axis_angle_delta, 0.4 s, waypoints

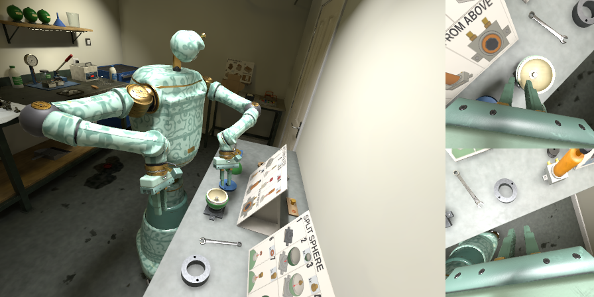R 335 -424 222, 29 -18 -94, 12 -97 22, 19. L 394 -64 139, 25 -23 -94, -66 -75 1, 22. Base. Camera 688 -801 733, -37 80 -47, 87 48 14

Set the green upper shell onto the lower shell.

right position: 0.0 0.0 0.0; rotation: -0.98 0.11 -0.16 0.1
left position: -0.3 15.7 -0.4; rotation: 0.31 0.47 0.82 15.2
base: 0.0 0.0 0.0
